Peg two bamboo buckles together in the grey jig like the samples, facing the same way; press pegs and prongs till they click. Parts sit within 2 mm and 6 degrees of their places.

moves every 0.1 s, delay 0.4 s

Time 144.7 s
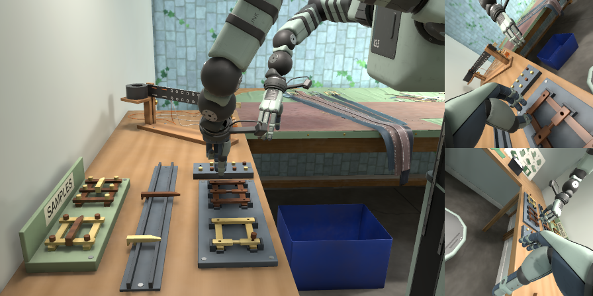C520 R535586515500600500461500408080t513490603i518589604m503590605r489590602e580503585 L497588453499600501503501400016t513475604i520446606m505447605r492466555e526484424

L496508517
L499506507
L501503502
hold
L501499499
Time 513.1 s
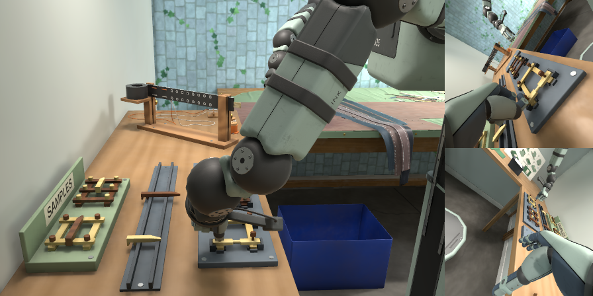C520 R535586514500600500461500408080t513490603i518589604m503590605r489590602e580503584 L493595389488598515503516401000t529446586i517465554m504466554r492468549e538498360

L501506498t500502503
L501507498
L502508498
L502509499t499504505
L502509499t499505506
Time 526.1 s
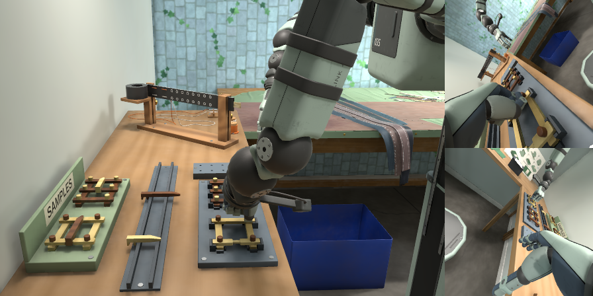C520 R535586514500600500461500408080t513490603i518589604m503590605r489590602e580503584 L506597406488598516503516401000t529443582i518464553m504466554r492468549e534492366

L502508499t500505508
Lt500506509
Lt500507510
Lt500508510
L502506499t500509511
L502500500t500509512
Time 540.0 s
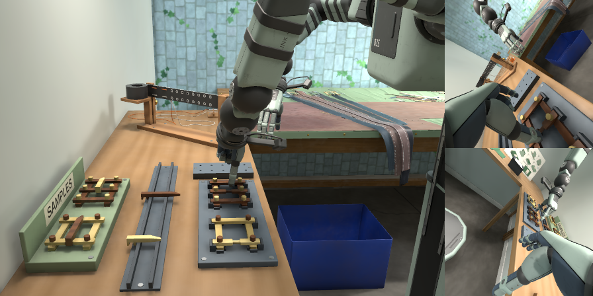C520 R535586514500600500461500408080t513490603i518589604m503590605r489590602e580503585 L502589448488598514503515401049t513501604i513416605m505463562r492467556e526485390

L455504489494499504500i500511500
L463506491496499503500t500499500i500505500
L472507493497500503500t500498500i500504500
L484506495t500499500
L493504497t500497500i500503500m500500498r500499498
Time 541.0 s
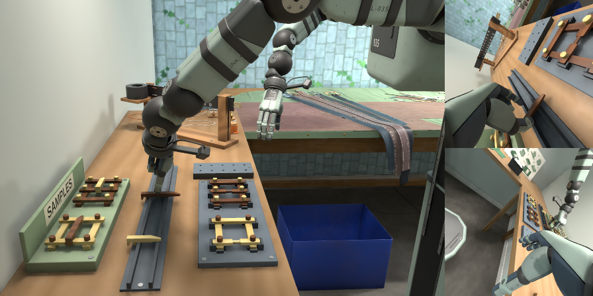C520 R535586514500600500461500408080t513490603i518589604m503590605r489590602e580503585 L465593439479598500503500400016t513480604i513440605m505463562r492466555e522498397

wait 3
L501502499499499500500t500497500i500504500
L502507498t500495500i500506500
L502509498i500506499
L502508498t500496500i500506499
L501504499t500497500i500506500
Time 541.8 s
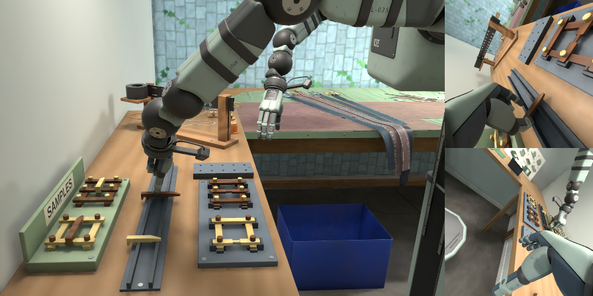C520 R535586514500600500461500408080t513490603i518589604m503590605r489590602e580503585 L465593439479598500503500400015t513480604i513441606m506463562r492466555e522499397

Lt500496500i500504500
Lt500496500i501504500
Lt500496500i501505500
Lt500499500i500501500
Lt500497499i500503499m500500499r500500499
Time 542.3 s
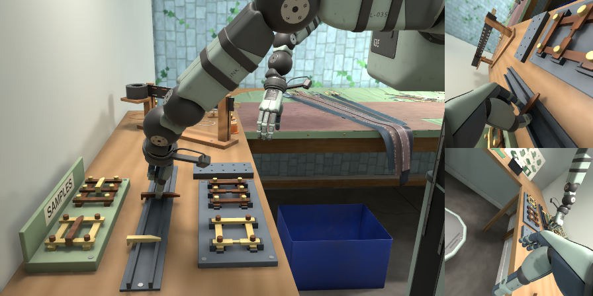C520 R535586514500600500461500408080t513490603i518589604m503590605r489590602e580503585 L465597439479598499504500400005t513474604i513450605m506463562r492466555e522502398

L501496499i500503498m500500498r500500498
L501490499t500494499i501506499m500500497
L502485499500499501500r500500498
L503483498500498501500m500500498r500500498
L506485495500494500500
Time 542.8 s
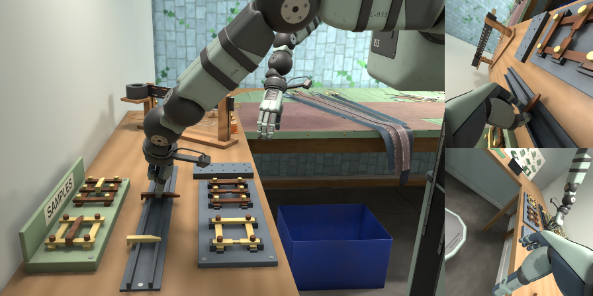C520 R535586514500600500461500408080t513490603i518589604m503590605r489590602e580503585 L465597439479598499504500400002t513472605i513452606m506463562r492466555e522502398

L511490490500489500500
L514495487500485500500
L516498484500482500500
L517499484500482500500
L517499484500481500500
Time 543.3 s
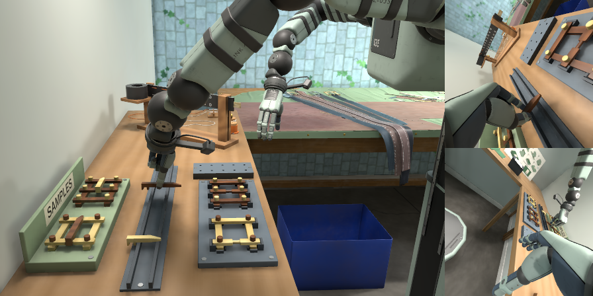C520 R535586514500600500461500408080t513490603i518589604m503590605r489590602e580503585 L467590438478598497510500401001t512471605i514453606m506463558r492466552e523494397

L517499485500481500500
L517499484500481500500
L517499484500482500500
L516499484500482500500
L516499484500481500500
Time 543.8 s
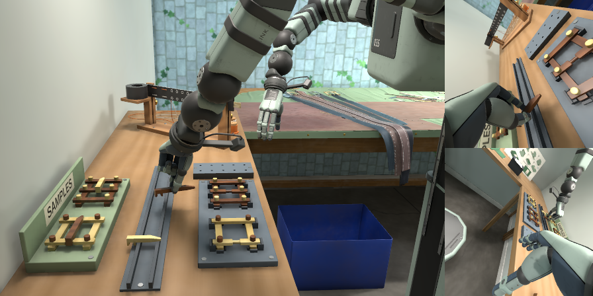C520 R535586514500600500461500408080t513490603i518589604m503590605r489590602e580503585 L475589430480598491542500409001t512471605i514453606m506463558r492466552e526484391

L517499485500481500500
L517499485500481500500
L516499485500481500500
L516500484500482500500
L516500484500482500500
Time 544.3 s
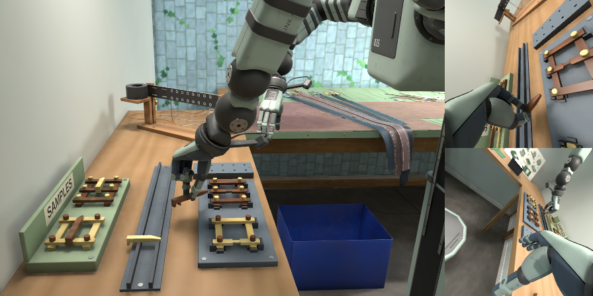C520 R535586514500600500461500408080t513490603i518589604m503590605r489590602e580503585 L483589421485598485571500429001t512471605i514453606m506463558r492466552e528479387

L516499484500481500500
L516499485500481500500
L517500485500481500500
L517500484500481500500
L516501484500482500500
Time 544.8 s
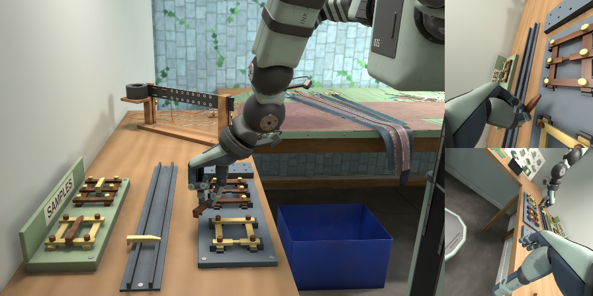C520 R535586514500600500461500408080t513490603i518589604m503590605r489590602e580503585 L492589413491598481591500458001t512471605i514453606m506463558r492466552e530477385

L515502485500482500500
L513504487500484500500
L511505490500487500500
L508506493500492500500
L505505496500496500500
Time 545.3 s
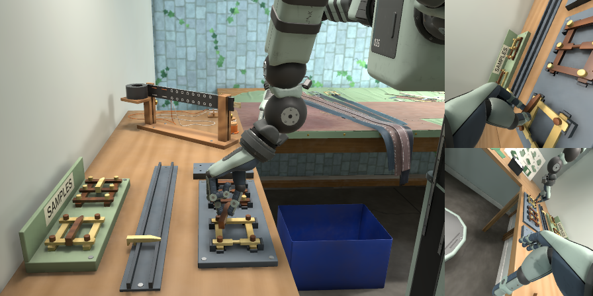C520 R535586514500600500461500408080t513490603i518589604m503590605r489590602e580503585 L500589404498598479600500491001t512471605i514453606m506463558r492466552e529476388

L502503497500498500500
hold
L501500499
hold
hold
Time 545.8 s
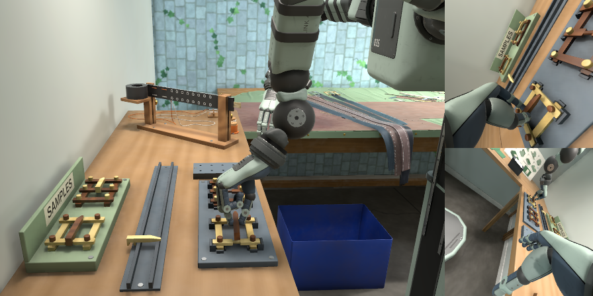C520 R535586514500600500461500408080t513490603i518589604m503590605r489590602e580503585 L504592401501598479600500508001t512471605i514453606m506463558r492466552e527479392

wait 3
L501500500500499501500
L500500500500498501500
L500500500500498501500
L500500499500498501500
L500501499
L500502499501499500500
L501503499
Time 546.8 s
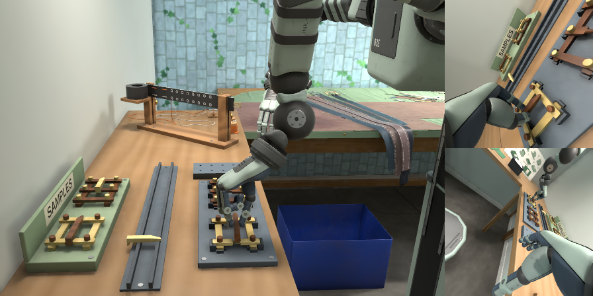C520 R535586514500600500461500408080t513490603i518589604m503590605r489590602e580503585 L504592401501598479600501510001t512471605i514453606m506463558r492466552e526480393

L502503499
L501503499
L501502499
L501501500
hold
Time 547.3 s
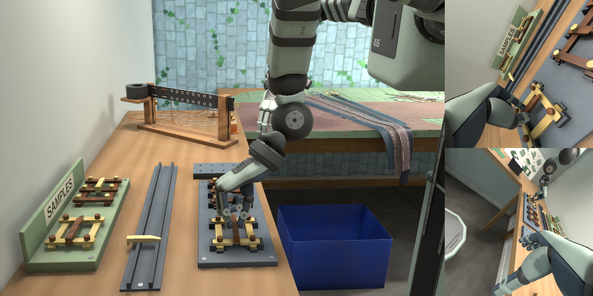C520 R535586514500600500461500408080t513490603i518589604m503590605r489590602e580503585 L504593401501598479599502512001t512471605i514453606m506463558r492466552e526481394

hold
L501500499
hold
Lt500498499i500503499
L501500499501500500500t500499500i500499500
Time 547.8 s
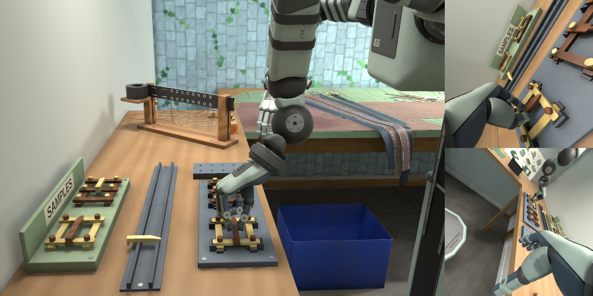C520 R535586514500600500461500408080t513490603i518589604m503590605r489590602e580503585 L504594401501598479599502512001t512471605i514453606m506463558r492466552e526482394

L501500499502500500500t500501500
Li500499500
Lt500501500i500499500
Lt500502500i500499500
L501499499t500505500i499495500
L501498499t500507499i499492499m500500502r500500502
L501496499t500507499i499491499r500500503
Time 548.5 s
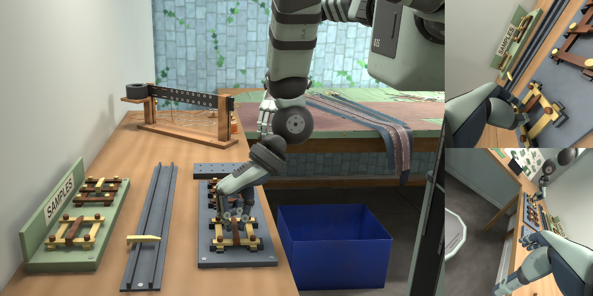C520 R535586514500600500461500408080t513490603i518589604m503590605r489590602e580503585 L504594401501598481599501512003t512473605i513451606m506463558r492466552e526482393

L501494499t501504499m500500503
L500492500500501500500t501501500i500497500
L499490500500502500500r500500501
L497491499500505500500
L494494498500510500500
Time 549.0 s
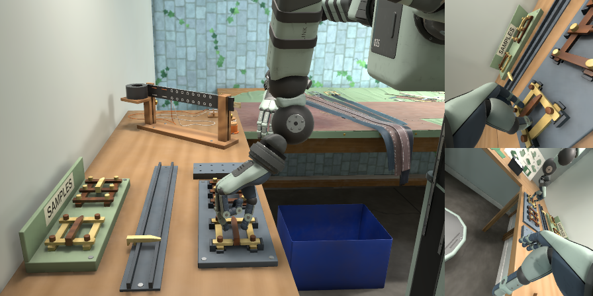C520 R535586514500600500461500408080t513490603i518589604m503590605r489590602e580503585 L504593400501598481599501512013t512479604i513444606m506463560r492466554e526481392

L490497497500515501500m500500501
L488499497500517501500
L487499497499517500500
L486499497499518500500
L487499498500518500500
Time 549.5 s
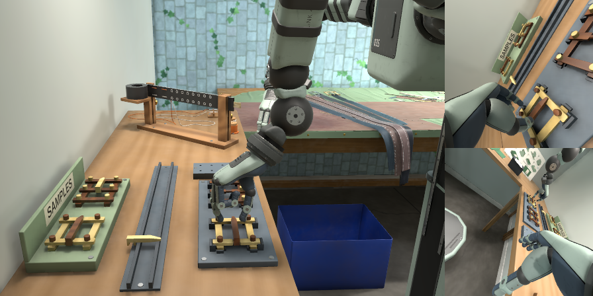C520 R535586515500600500461500408080t513490603i518589604m503590605r489590602e580503585 L502589400500598481600501504015t513480604i513441606m506463562r492466555e529477388

L487499498500518500500
L487500498500518500500
L487500498500518500500
L488500498500518501500
L487499498499518501500
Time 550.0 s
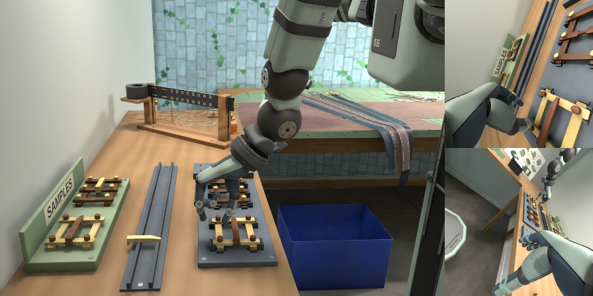C520 R535586514500600500461500408080t513490603i518589604m503590605r489590602e580503585 L494589399493598481596501472015t513480604i513441606m506463562r492466555e533476378

L487500497499518500500
L487499498500518500500
L487500497500518500500
L487500497500517500500
L487499498500517500500
